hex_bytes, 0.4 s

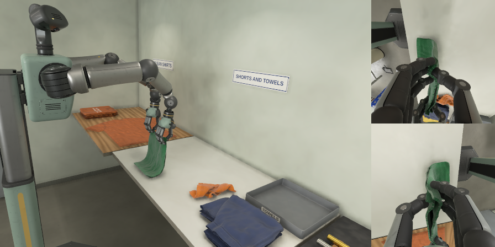R -104 520 1307, -15 99 -8, -82 -17 -55, 3, tips 0 -6 142, 23 3 144, 0 14 147, -23 7 145. L -191 505 1449, -7 98 -20, 83 17 52, 3, tips 0 6 143, 23 -5 144, 0 -14 148, -23 -4 144. Base. Camera 722, 1 30 95, 100 -5 0

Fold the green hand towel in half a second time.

8056B489E9308017F6FFF80080080080080080080080080080080080081A95C89A6B27FF7FCFFF800800800800800800800800800800800800800800800
